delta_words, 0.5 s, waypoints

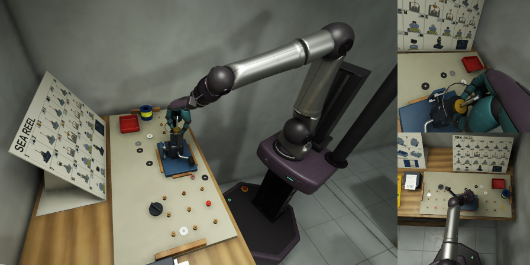R -33 455 558, -4 100 -5, -87 -1 49, 15, tips 15 26 124, 15 69 125, 7 43 72, -10 39 63, -22 40 58. Base. Camera 1484, 6 64 77, 100 -9 0

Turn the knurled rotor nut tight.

R left 1 up 1 away 3 ccw 45t500500500i500500500m500500501r500501503l501499502 B500500500
